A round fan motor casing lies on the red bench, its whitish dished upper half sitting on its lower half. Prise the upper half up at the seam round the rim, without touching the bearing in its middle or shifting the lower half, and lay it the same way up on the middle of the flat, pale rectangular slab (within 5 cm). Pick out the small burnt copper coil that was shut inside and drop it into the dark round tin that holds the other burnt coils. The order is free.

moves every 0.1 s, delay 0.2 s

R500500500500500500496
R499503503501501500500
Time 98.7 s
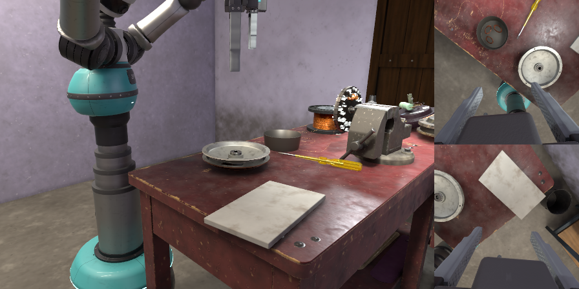C515 R509510408500600500497500400080e442457407 L529497515500600501497501400080e477451556

R498508508504502499487
R495515514507504498500
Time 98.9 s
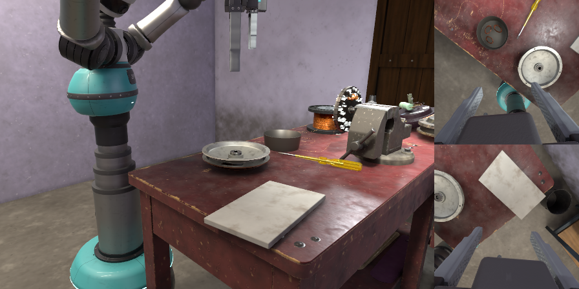C515 R509510408500600501497501400076e442457407 L529497515500600501497501400080e477451556

R493522520510507497489
R492527525512508496500
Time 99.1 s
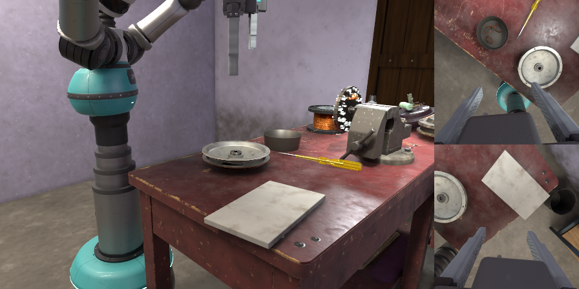C515 R508515412502600507493508401062e440459405 L529497515500600501497501400080e477451556

R492529528514509496489
R492529529514509496500
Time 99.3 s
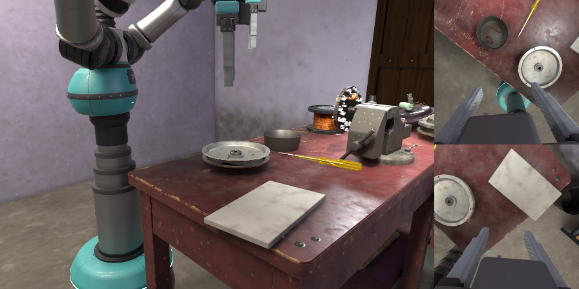C515 R507520417505599514488515402056e436463401 L529497515500600501497501400080e477451556

R492530529514509496488
R492530528514509495500
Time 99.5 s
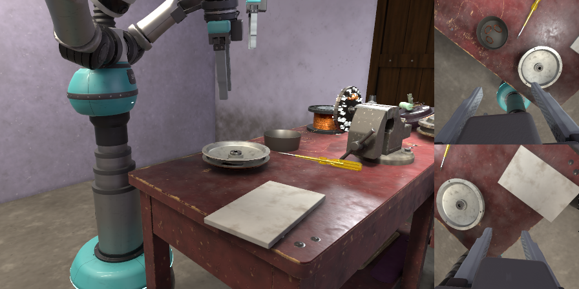C515 R504528425511596527481528406043e433469397 L529497515500600501497501400080e477451556

R492530528514509496488
R492530528514509496500
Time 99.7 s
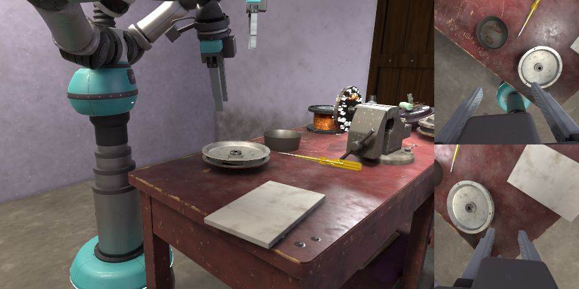C515 R503535431516592536475539411032e429477394 L529497515500600501497501400080e477451556

R492529527514509496490
R493530528515509495500
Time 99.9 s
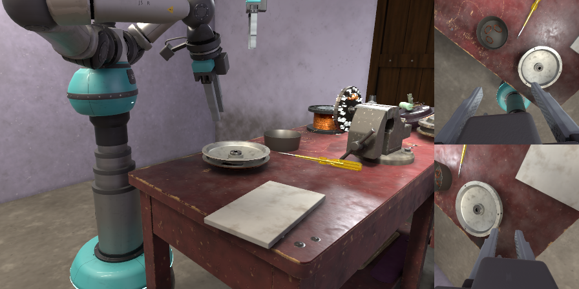C515 R501540436520589542472546416026e425487391 L529497515500600501497501400080e477451556

R495532527514509495495e479561504
R497534524512508496500e484544508
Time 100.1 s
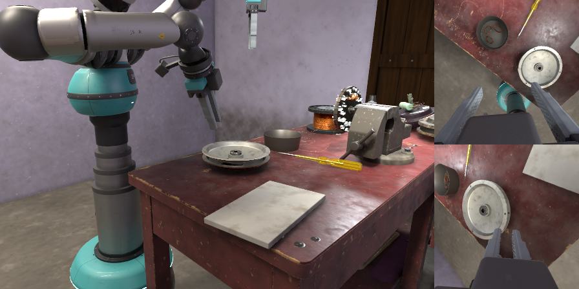C515 R499548444528581552467559426013e420502391 L529497515500600501497501400080e477451556

R499535521511507497500e486533508
R502530515508505498500e491525507
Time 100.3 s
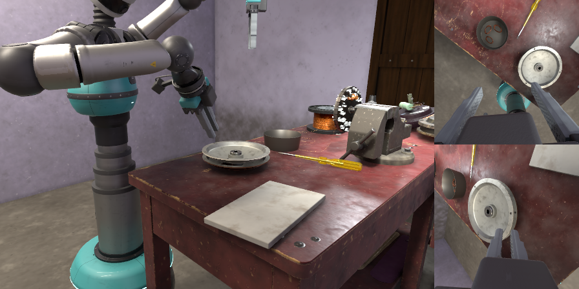C515 R499556449533575557465566434013e416512392 L529497515500600501497501400080e477451556

R502521509505503499500e496516505
R502512505e499509503
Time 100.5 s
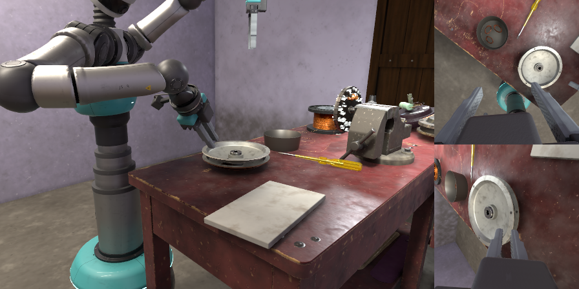C515 R499561451535572559463569438013e414518394 L529497515500600501497501400080e477451556

R501505501e500503501
Re500500500
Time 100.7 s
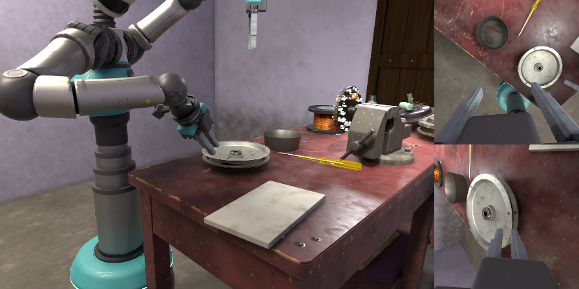C515 R499564453536571560463571439013e414520394 L529497515500600501497501400080e477451556

hold
hold
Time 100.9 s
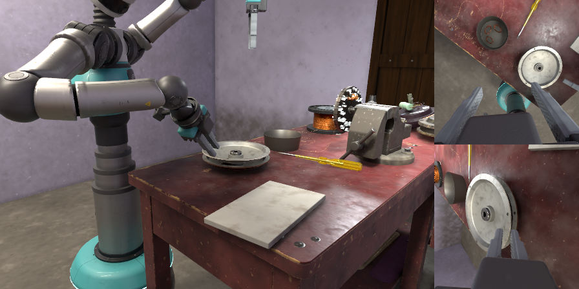C515 R500564453537571560463570439013e414520394 L529497515500600501497501400080e477451556

R502505503501501500500
R506512508
R508515511
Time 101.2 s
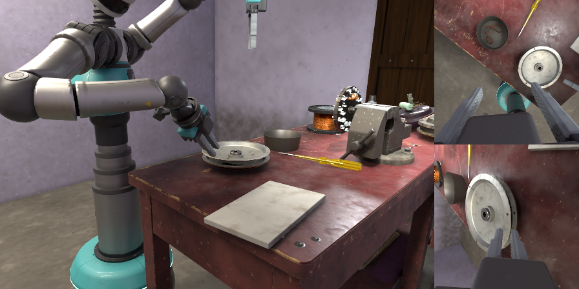C515 R500566454537570561463571440013e414521395 L529497515500600501497501400080e477451556

R508513511
R506508510
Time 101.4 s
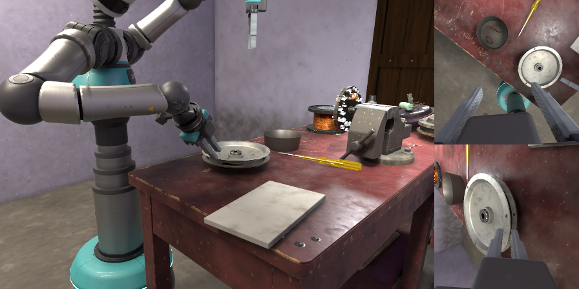C515 R502568456537570561463571440013e416523395 L529497515500600501497501400080e477451556

R506501509
R505499507
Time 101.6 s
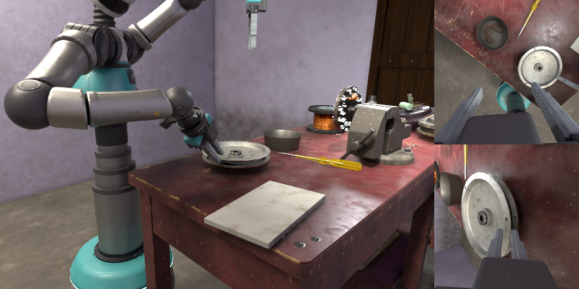C515 R503570458537570561463571440013e418525396 L529497515500600501497501400080e477451556

R503502505
R502505504
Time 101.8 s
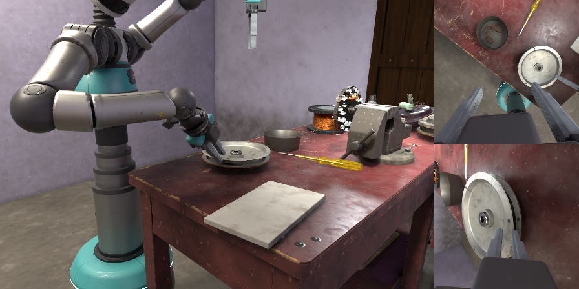C515 R504570460537571561463571440013e420526397 L529497515500600501497501400080e477451556

R503506504
R502505503
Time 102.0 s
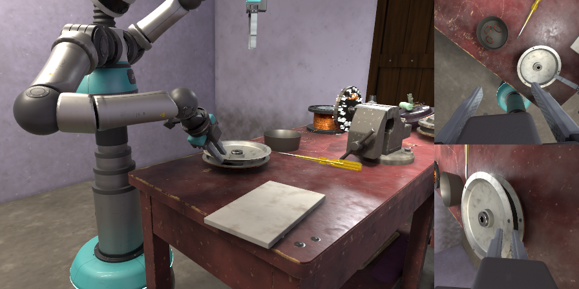C515 R505571461537571561463571440013e420528398 L529497515500600501497501400080e477451556

R501502502
hold
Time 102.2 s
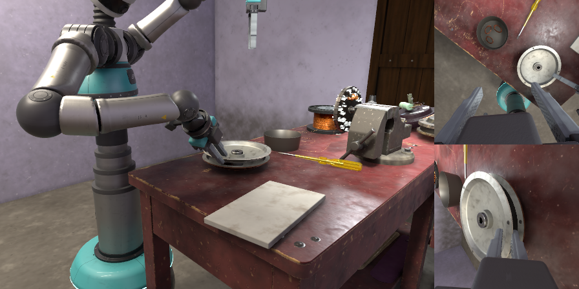C515 R505572461537570561463571440013e421529398 L529497515500600501497501400080e477451556

R500500500500500499488
hold
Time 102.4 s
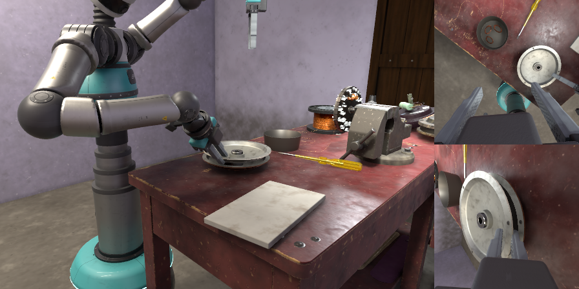C515 R505572462537570561463571440013e421529398 L529497515500600501497501400080e477451556

hold
hold
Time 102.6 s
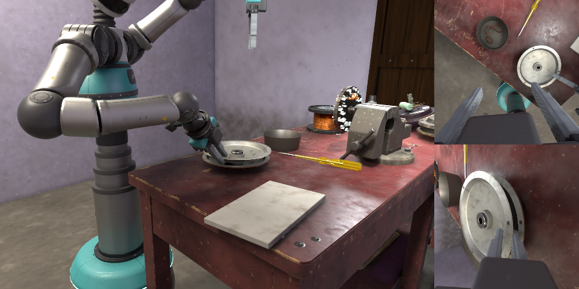C515 R505572462537570561463571440005e421529398 L529497515500600501497501400080e477451556

hold
R500494500
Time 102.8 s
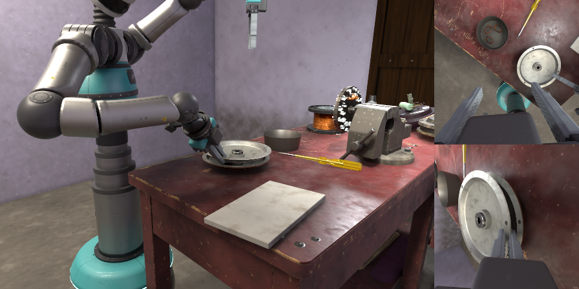C515 R505573461537571560463571440004e421529398 L529497515500600501497501400080e477451556

R500489500
R501483501502500499500
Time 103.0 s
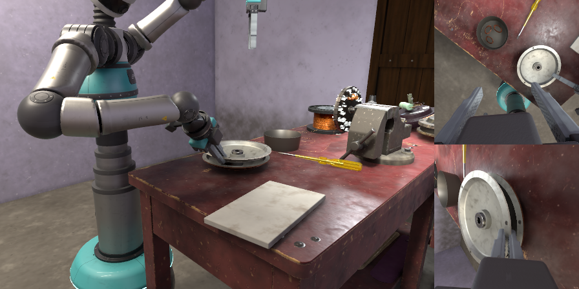C515 R505571461537571560463570439004e421529398 L529497515500600501497501400080e477451556

R500478501
R499477500502500499500
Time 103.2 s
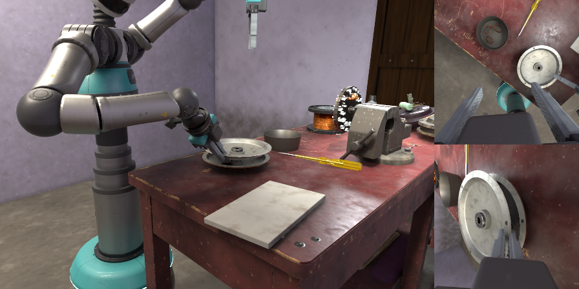C515 R505569461537571560463571440004e421527397 L529497515500600501497501400080e477451556

R500481500502500498500
R500489501502500499500
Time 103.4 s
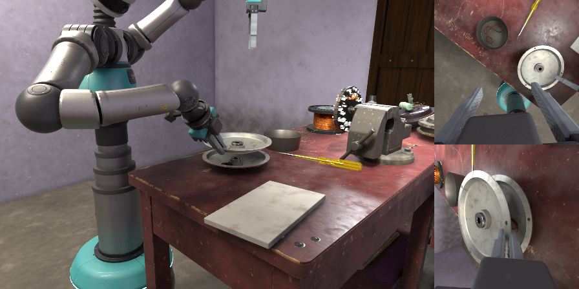C515 R505564461537570561463571440004e421525396 L529497515500600501497501400080e477451556

R500495501
hold
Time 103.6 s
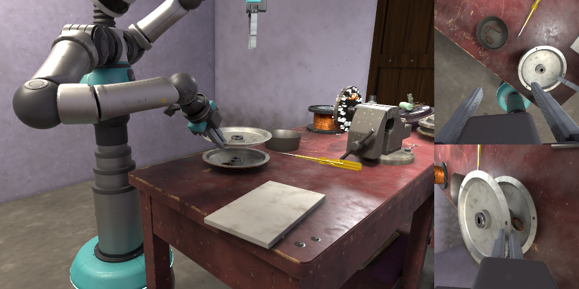C515 R505561461538570561464572441004e421523396 L529497515500600501497501400080e477451556

hold
R501499500
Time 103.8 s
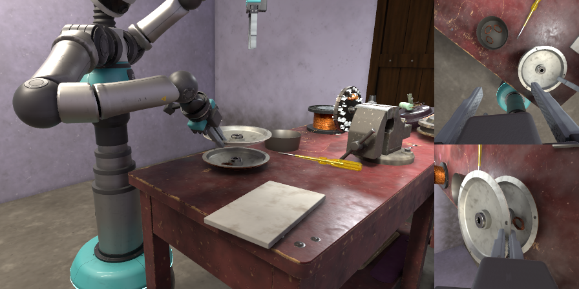C515 R505561461537570561463572441004e421523396 L529497515500600501497501400080e477451556

hold
R500499499
R501499493502502499500
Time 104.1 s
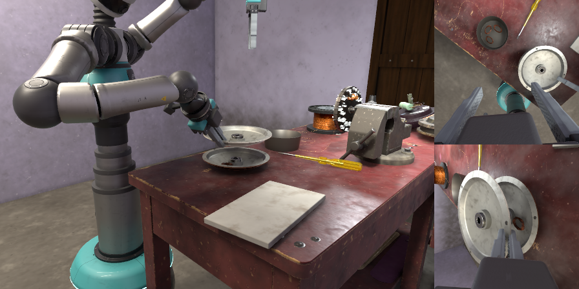C515 R505561461538570561463572441004e422523396 L529497515500600501497501400080e477451556

R502500484502504499500
R502501473501506499500
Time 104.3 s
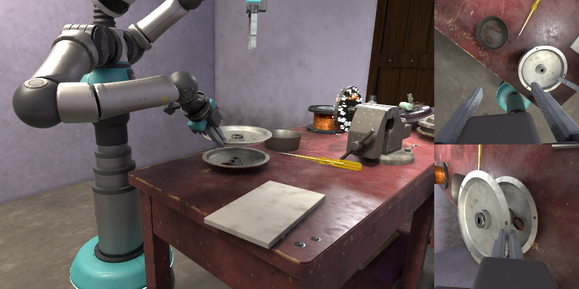C515 R505561459539569561462573442004e421523395 L529497515500600501497501400080e477451556

R503501464500508500500
R504502457500510500500
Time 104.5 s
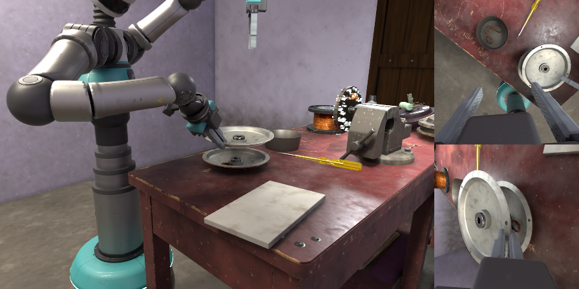C515 R506561454541569560460573444004e418521395 L529497515500600501497501400080e477451556

R505502451500511500500
R504502448501512500500
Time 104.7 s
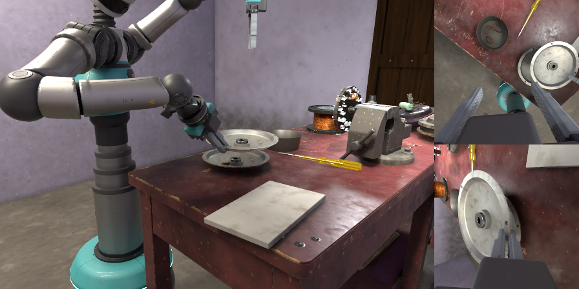C515 R507562445545569556456572446004e414520394 L529497515500600501497501400080e477451556

R505502448501512500500
R505502448500512500500
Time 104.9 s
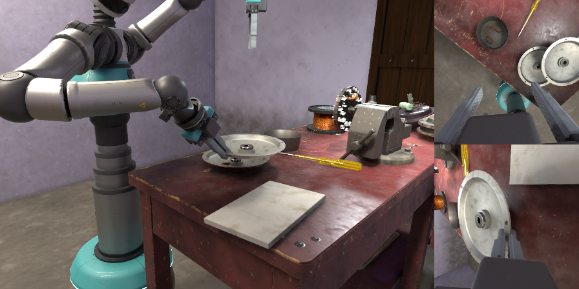C515 R507563433550570552451572451004e410521395 L529497515500600501497501400080e477451556

R504502449500511499500
R504502449500511499500
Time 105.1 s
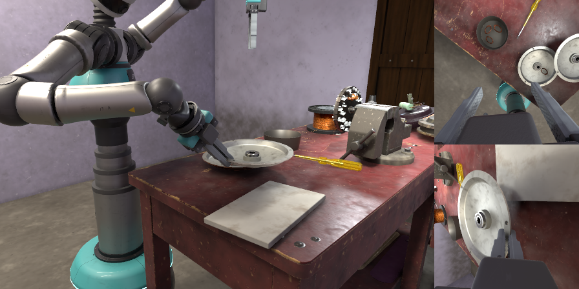C515 R509564419555570546445571456004e409523396 L529497515500600501497501400080e477451556

R504504450500511500500e500498499
R504510457501510500500
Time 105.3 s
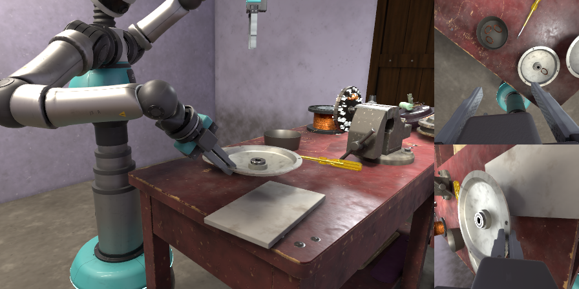C515 R509565408558570541441571461004e408524396 L529497515500600501497501400080e477451556

R503516466501508499500
R502519480500505499500
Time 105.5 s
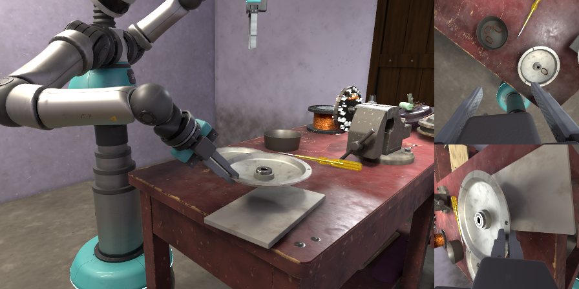C515 R510567400560571538439571464004e409523396 L529497515500600501497501400080e477451556

R501519491
R501513497500501499500
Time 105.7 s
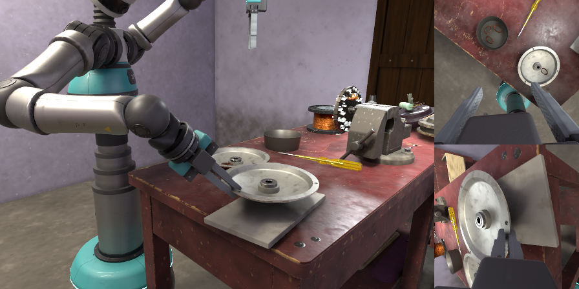C515 R510572395561571535437570467004e410524396 L529497515500600501497501400080e477451556

R500508499
hold
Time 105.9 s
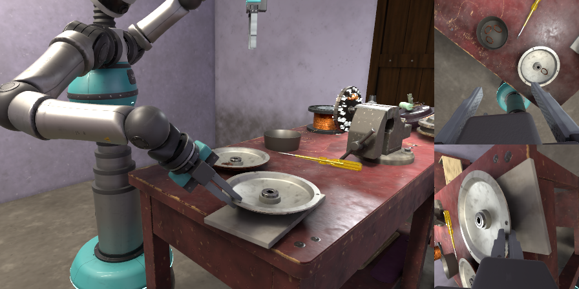C515 R510575394561571534437570467004e410525397 L529497515500600501497501400080e477451556

hold
hold
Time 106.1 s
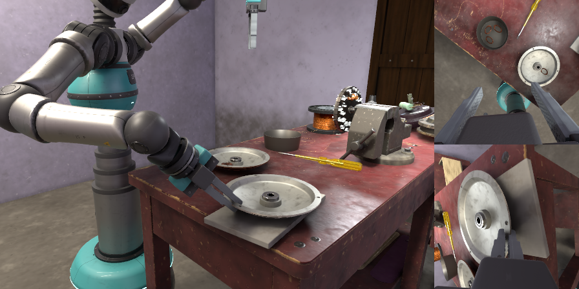C515 R511575394562570534438571467004e410526397 L529497515500600501497501400080e477451556

R500501501500500501510 L497507495500498501500
R499501501 L494515489500495501492
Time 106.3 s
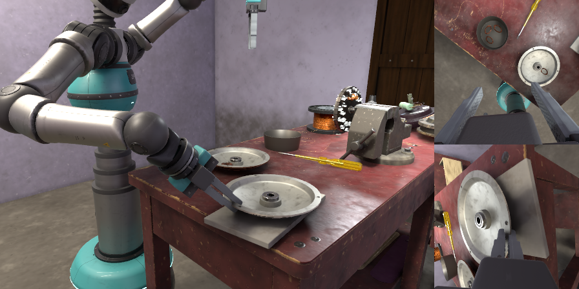C515 R511575394562570534438571467004e410526397 L528498515500600501498501400080e477451556

R496497498 L492526481499491502500
R492490496 L489533476498488502487
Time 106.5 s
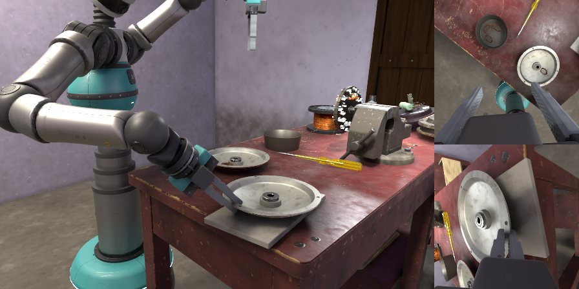C515 R510575394562571534437570467014e410526397 L527502511499600501503501400075e477452556

R488485494 L487538472499486503500
R486480493500500500525 L486540471499486503493e506508488
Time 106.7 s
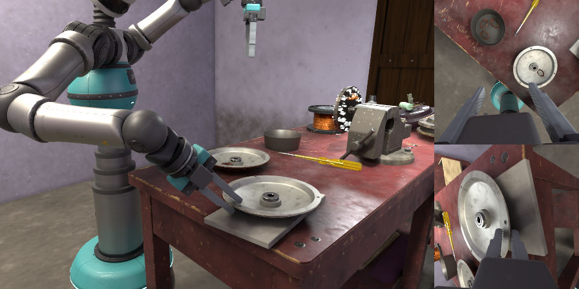C515 R508573393562571534437571467014e409525397 L524510506497600499513499401067e479453555

R486471493 L485542470499486503500e505508487
R487464493500500500540 L485540471498486503494e506510486
